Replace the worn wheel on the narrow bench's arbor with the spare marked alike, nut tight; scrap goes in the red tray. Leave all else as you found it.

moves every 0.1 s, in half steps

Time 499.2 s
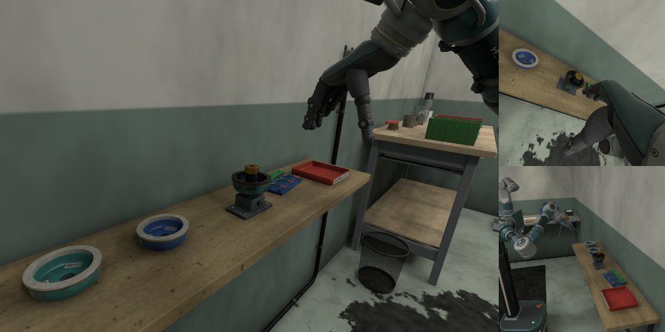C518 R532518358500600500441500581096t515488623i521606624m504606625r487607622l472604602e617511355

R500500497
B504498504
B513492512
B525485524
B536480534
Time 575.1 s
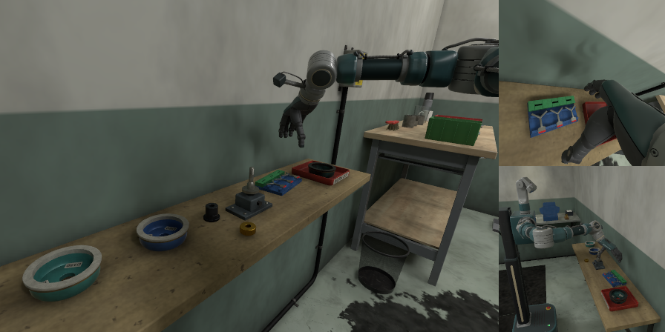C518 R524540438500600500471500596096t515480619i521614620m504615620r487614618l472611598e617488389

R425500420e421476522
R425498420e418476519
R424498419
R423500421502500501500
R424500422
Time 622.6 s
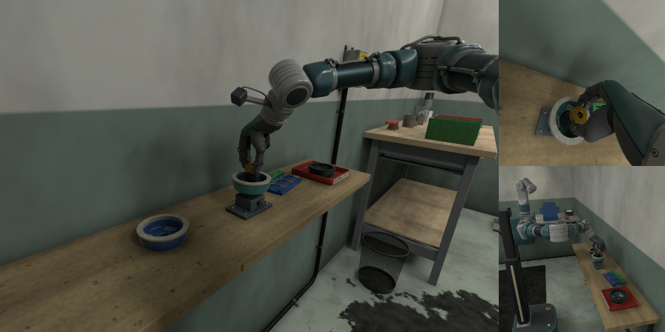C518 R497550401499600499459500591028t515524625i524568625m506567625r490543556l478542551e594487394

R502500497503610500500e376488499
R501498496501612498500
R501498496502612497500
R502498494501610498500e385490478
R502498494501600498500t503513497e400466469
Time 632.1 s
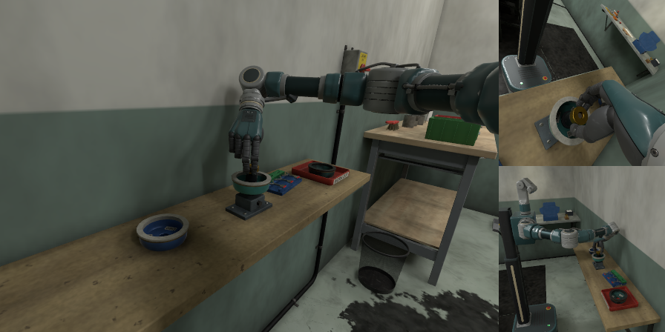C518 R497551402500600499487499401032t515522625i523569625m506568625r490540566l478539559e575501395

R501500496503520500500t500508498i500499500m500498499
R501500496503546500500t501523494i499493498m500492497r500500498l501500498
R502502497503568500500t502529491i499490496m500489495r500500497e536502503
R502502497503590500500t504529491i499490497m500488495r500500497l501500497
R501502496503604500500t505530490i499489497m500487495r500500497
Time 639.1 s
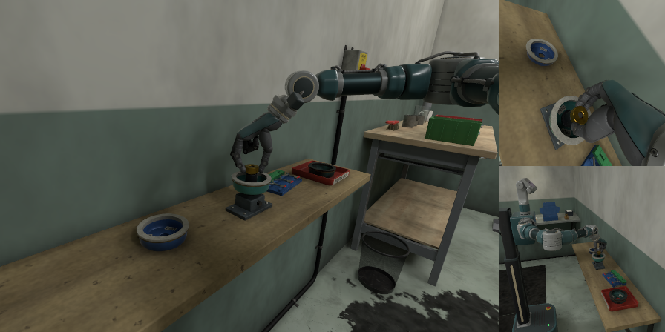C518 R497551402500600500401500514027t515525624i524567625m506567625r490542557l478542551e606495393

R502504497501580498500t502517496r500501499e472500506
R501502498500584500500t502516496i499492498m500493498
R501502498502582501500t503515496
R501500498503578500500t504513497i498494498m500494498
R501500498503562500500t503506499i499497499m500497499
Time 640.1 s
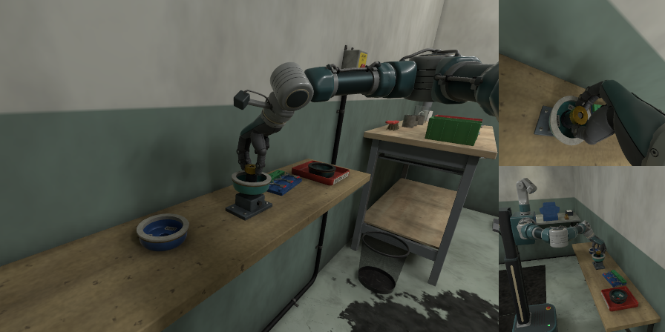C518 R497551402500600500446500584033t512522624i525569625m506570625r490543556l478542551e596493395

Ri500503500
Rr500499501l500499501
R499500492t502502500i499499500m500500501r500498508l501498506
R499502492t502508500i499493500m500494500r500497510l501497508
R499506494t502510500i499492500m500492500
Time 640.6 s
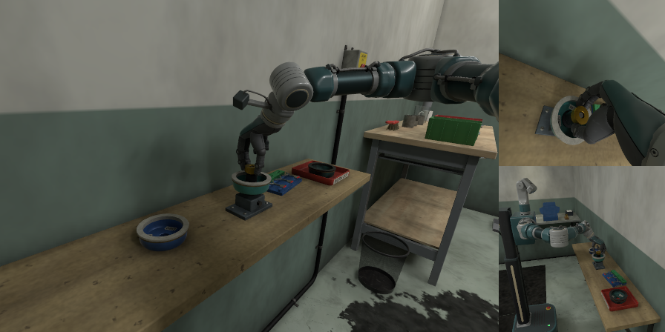C518 R497551401500600500446500584030t514524624i524568625m506569625r490540565l479539558e595493395

R501506496t502512498i499495499m500494498r500500502l500500502
Rt503527491i498489496m500489495r500500497l500501498
Rt506541481i497482493m499482491l501500497
Ri497481493m499481491r500500497l501501497
R501502498500510500500t506541481i497478493m500478491r500500497l501501498
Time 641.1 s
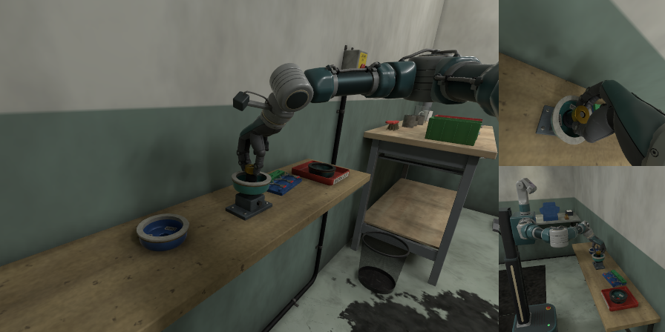C518 R497552401500600500446500584025t514527624i523567625m505568625r490540562l479540556e595494395

R501502498500522500500t506540481i498478492l501501498
R501502498503530500500r500500497l500500498
R501502498503532500500l500500498
R501502498500532500500t509541480i495481493r500501497l500500498e453494501
R501502498500534500500
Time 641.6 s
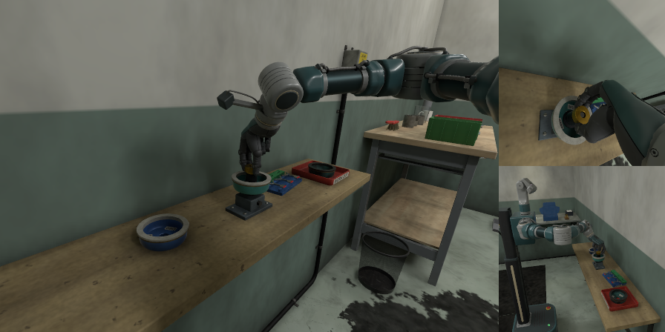C518 R496552401499600500471500596024t508527623i525565625m508569625r490541558l479540553e589493395

R504502498501534498500t514541480l500501498
R504502498500534500500
R504500498500534500500t516541480m497476489r500501499
R504500498501534498500
R504500498501534498500t517541480r500501499
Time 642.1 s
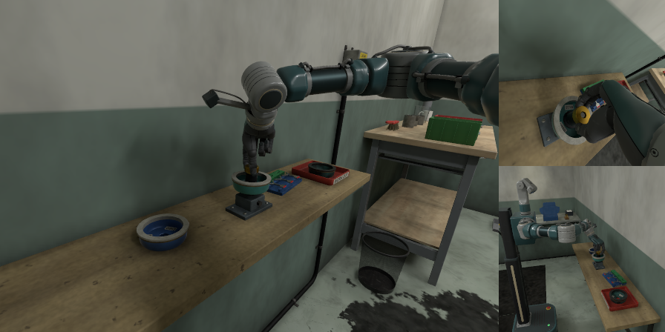C518 R496552401500600500500500600024t507528623i524565625m506569625r490542556l478541551e580492395

R507500498500534500500t516538484i497483494m499479491
R507500498500524500500t509518496i498492498m500490497
Rt502500500i499501500m500499500
R508500496501506498500t502499500i499502500m499500500
Rt501499500i499502500m500501500
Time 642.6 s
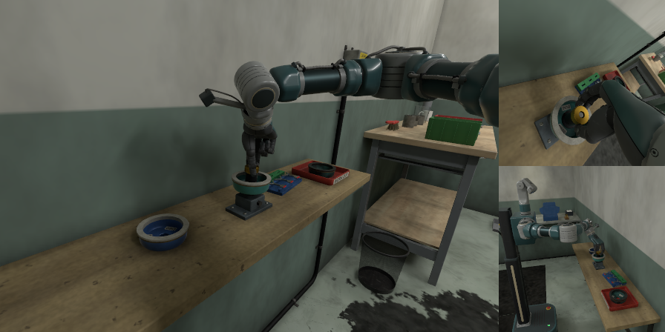C518 R497552401500600500513500599029t507525624i525568625m506570626r490542556l478541551e577493395

Rt500499500i500501500m500502500
Rt500497500i500503500m500504500
Rt504493500i499506500m500505500r500499504l500500503
Rt506496501i499506500m500502500l500499503
Rt506498500i499502500m500499499r500499507l501498506
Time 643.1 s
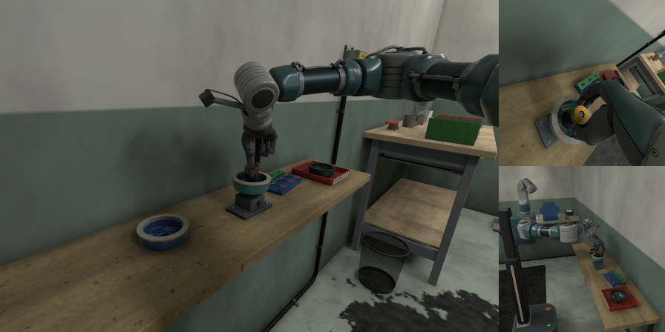C518 R497552401500600500514500599040t512519624i524574625m506575626r490541560l478541554e577493395

Rt504501500
Rt502501500i500499500m500499500r500499504l500500503
Rr500500502l500500502
Rr500500502
hold
Rl500500501
R500498497t501503500i500499500m500498500
R500496497t501500500i500500501m500499500
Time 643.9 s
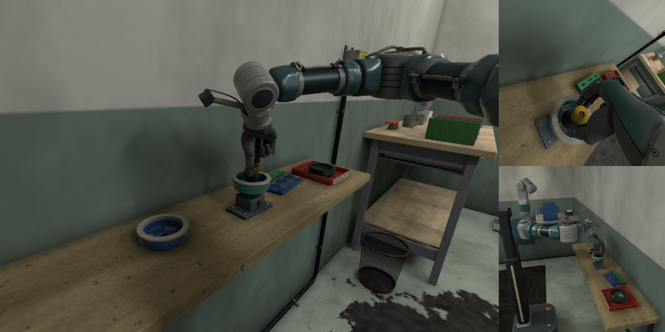C518 R497552401500600500514500599037t515521624i524573625m506573625r490540566l479539559e576493395

R498498496t500505500i500495500m500494500
R500504497t500510500i500489500m500489500
Rt500509499i500495499m500496499r500500499
R501504496t502522493i499491497m500490495r500500497l501500498
R501504496498500499500t504538484i498485494m499483491
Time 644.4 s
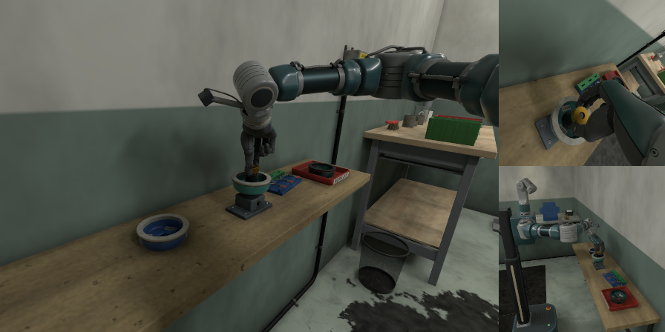C518 R497552401500600500514500599027t515526624i524567625m506569625r490540565l479539559e576493395

Rt504536484m499482492r500500497l501500497
R500502497500510500500t504538483i497483494m499481492r500500497
R501500498502524501500t504538482m500480491l500500498
R502500497500530500500t505538482r500500497l500500498e461502495
R502500497500532500500t507538482l500500498e458492492
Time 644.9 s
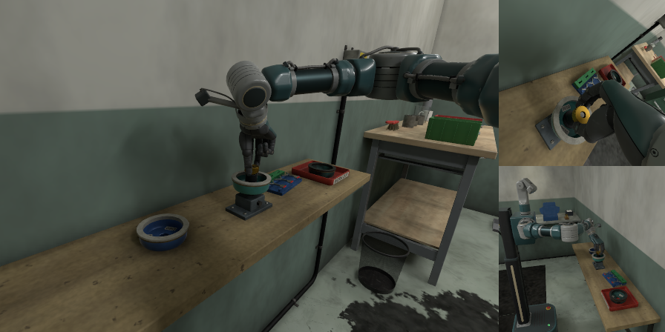C518 R496552401500600500527500596025t512527624i524566625m506569625r491540560l479540555e573493394

R502500497500532500500r499500497l500501498e456488491
R504500495500532500500e459488490
R505500497500534500500t513538482r500501498l500501498e456484488
R507500495501534498500e453482485
R507498495501524498500t517538483m498478491r500501499l500501498e463488489
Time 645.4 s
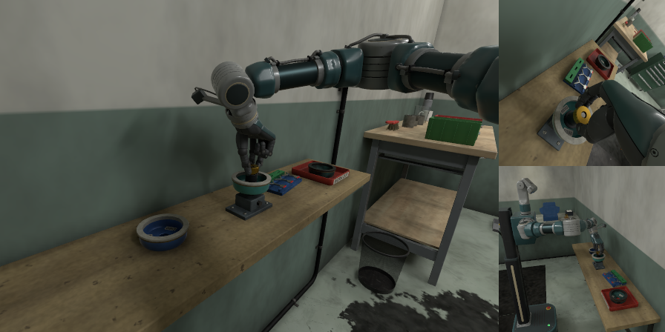C518 R496552402500600500553500585024t506528623i525564624m508570625r490541557l478541552e566487392

Re472502493
Rt516537482m498477490r499501499
hold
Rt509533485i497488495m498479491
Rt504516495i499494498m499490497
Rt499500500i499500500m500500501
Rt500499500i500501500m500501500
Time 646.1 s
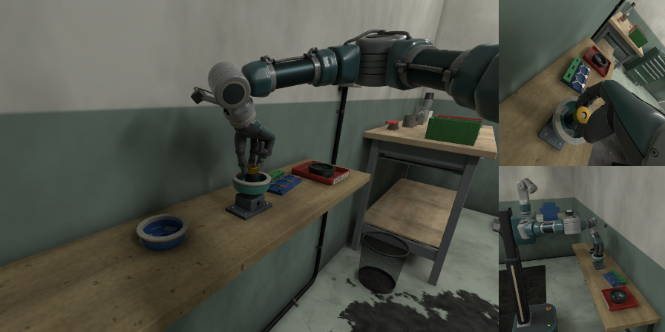C518 R496552402500600500556500583026t514527624i525564624m507571625r490542556l478542551e565486392

Rt500499500i499502500m500502500
Rt499500499m500503499
R501502496500502500500t499499500i500502500m500504500
Rt499496500i500505500r500499504l500498504
Rt500496500i499507500m499500500l500499503
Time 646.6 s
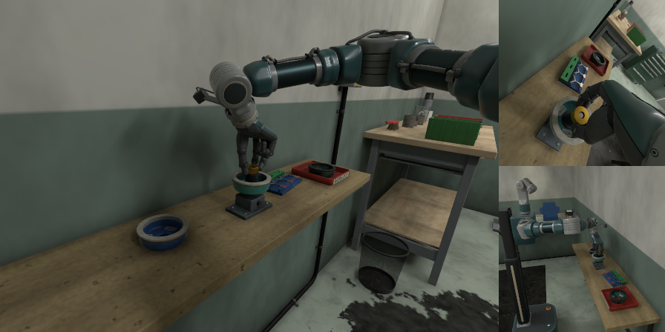C518 R497552402500600500558500582035t514522624i524569625m507575625r490541557l478541552e565486392

R501500496500494500500t500497500i499504501m499498500r500499507l501498506e485500496
R501500496500482500500t501500501l501499504e489484494
R501500496500462500500r500500504l500500503
R501500496500442500500l500500502
R501502496497426500500r500500502
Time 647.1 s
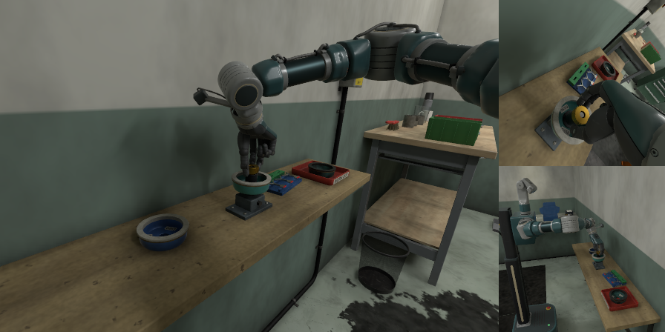C518 R496552401500600500533500594038t515520625i524573626m506573625r490540565l478539558e570483392

R501502496497418500500
R502502497500418500500l501500501
R501502496500424500500
R501500496500442500500
R501500496500462500500e517508501
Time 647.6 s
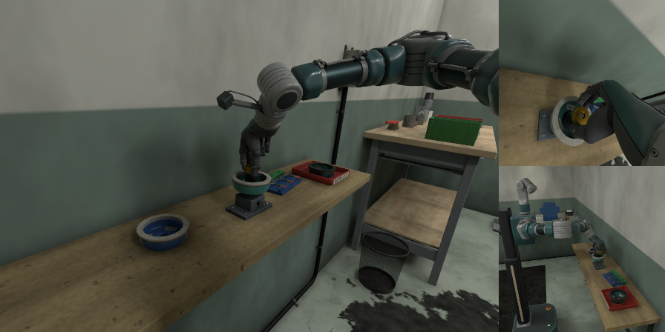C518 R497552401500600500464500593038t515520625i524573626m506573625r490540566l479539560e588485394

R501498496500480500500
R501496496t500502500i500498500m500499500
R501498496t500508500i500493500m500494500
R501504496t500511500i500489500m500488500
Rt500508498i500497499m500497499
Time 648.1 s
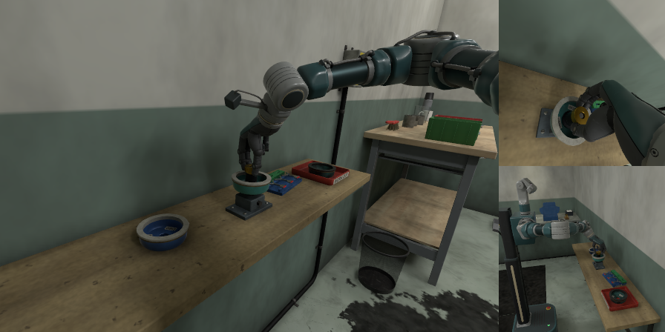C518 R497551401500600500456500590029t515524625i524567626m506569626r490540566l479539560e591485394

Rt502522492i499493497m500493496r500500497l500500498
Rt504538483i498486494m499485492
Rt505542480i498482493m499481491r500500497l501500497
R501502498500510500500t505542480i497481493m499479491r500500497
R501500498500524500500l501501498
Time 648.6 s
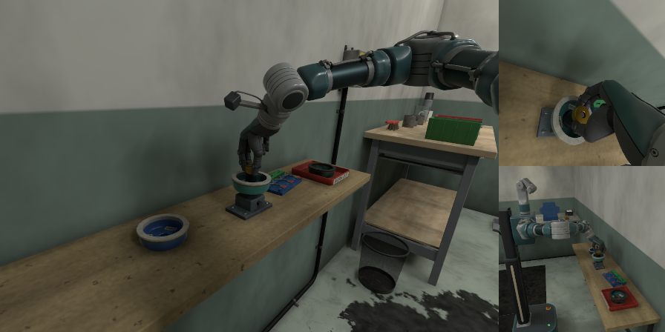C518 R497552401500600500458500591025t515527624i524566624m506569624r490540562l479539556e590485394

R500500500502530501500r500500497l500500498
R501500498502532501500l500500498
R503500500500532500500t509541480i498482494r500501497l500500498e453494498
R503500500501534498500
R504500501501534498500t513541480r500501498l500501498
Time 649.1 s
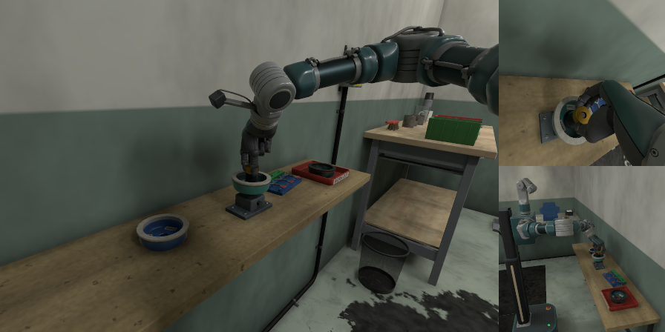C518 R496552401500600500485500599024t508528623i525564624m506569625r490541558l479540553e582483394

R504500501500534500500
R506500499500526500500t517541480m499478491r500501498
hold
Rt520542480r500501499l500501499
R506498499501504498500
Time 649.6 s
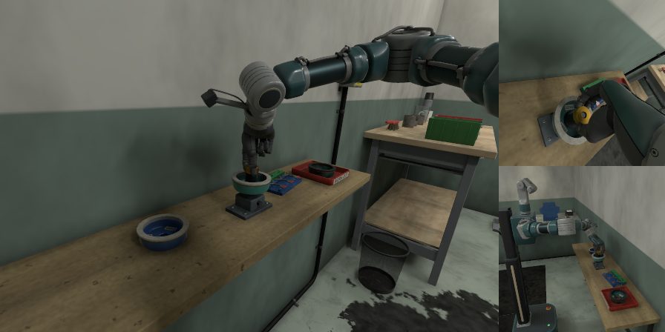C518 R496552401500600499500501600023t506528623i525563624m505570625r490542556l478541551e578483394

Rt521542479m500477490r500501499
Rt519538483i496485494m500479491
Rt510519495i498493498m500490497
Rt499500500i499500500m499500500r500499500
Rt500499500i500501500m499501500
Rt500499500i500502500m499502500
Rt501500500i500502500m499503500
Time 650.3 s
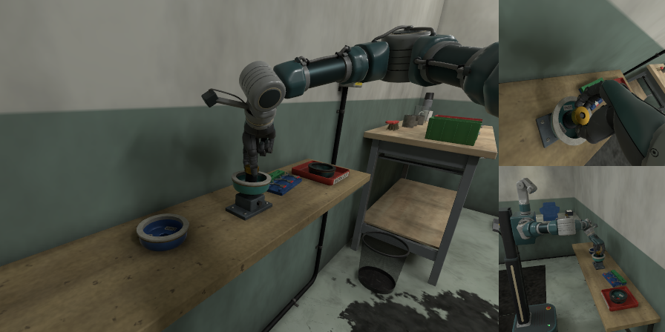C518 R497552401500600500502500600029t505524624i526566625m506571625r490542556l478542551e578483394

Rt500498499i500503500m500504500
Rt505490500i499510500m500509500r500499504l501499504
Rt508490500i498510500m501506500l500499503
R501502496t507495501i498506501m501502500r500499507l501498506
Rt504500501m501498500l500500503
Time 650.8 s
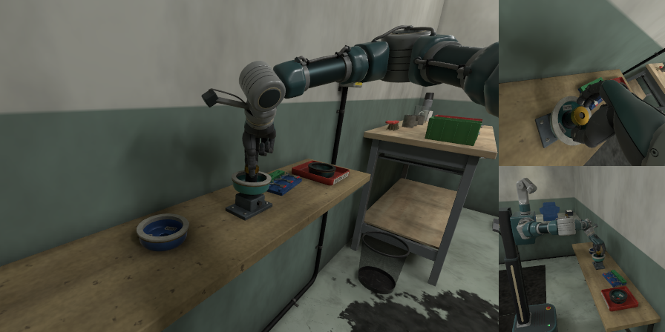C518 R497552401500600500502500600048t513515624i524576625m506579625r490541561l478540555e578483394

R501488496500498500500m500497500r500500504l500500503
R501470496500496500500t501502500l500500502
R501452496500490500500t501501500r500500502l501499502
R504438495500480500500
R511436496500472500500
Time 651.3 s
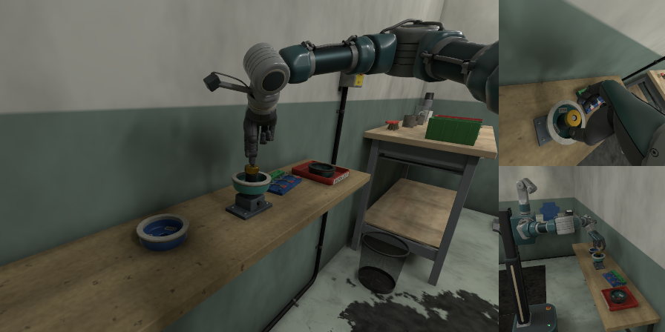C518 R497542401500600500493500600044t515517624i524576626m506576625r490540566l479539559e582480393

R522438497499468502500t500499500i500501500m500501500e541486497
R538450497498464499500t500494500i500507500m500507500e557494496
R552462498498464499500t500488500i500512500m500512500e569510496
R564476500499464502500i500511500m500511500e580522492
R575486498499464502500
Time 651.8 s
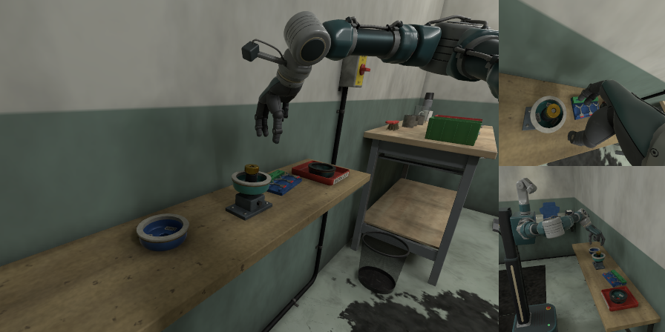C518 R508530402500600500461500592065t515507624i524587626m506587625r490540566l479539559e604480391

R584490497498464499500
R584490497498464499500
R580492499500464500500
R575492498500466500500
R560494499498474499500
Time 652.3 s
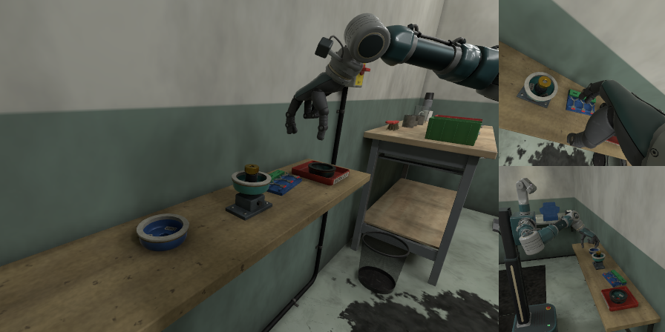C518 R530527403500600500433499575069t515505624i524589626m506589625r490540566l479539559e632494381

R541496497498482499500
R521498496498490499500
R508498496500496500500
hold
hold
